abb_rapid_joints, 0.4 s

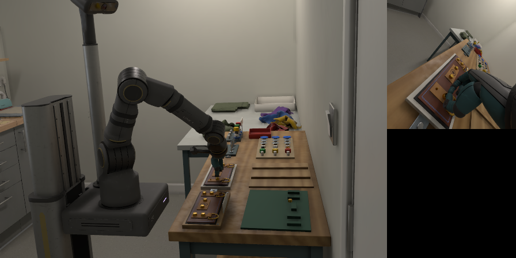R joints 51 25 70 125 21 37 -91, 361 178 33, 0 0 -100, 0 100 0, 0, tips 15 32 91, 16 43 91, 5 37 62. Torso joints 525. Base. Camera 585 -1309 546, -19 96 -22, 98 19 -6
MoveAbsJ [50.8,25.0,69.5,125.2,20.8,37.1,-91.3], vmax, fine, tool0;
g_MoveTo 0.0;
Set_thumb [14.9,31.9,90.7];
Set_index [16.4,43.0,91.3];
Set_middle [5.4,36.5,62.0];
Set_torso [525.0];
Set_base [0.0,0.0,0.0];

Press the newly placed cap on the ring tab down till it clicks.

MoveAbsJ [49.3,26.3,68.0,125.5,20.0,35.7,-91.4], vmax, fine, tool0;
g_MoveTo 0.1;
Set_thumb [14.8,35.3,89.0];
Set_index [15.9,40.1,89.5];
Set_middle [5.5,36.5,60.5];
Set_base [-0.1,0.0,0.0];
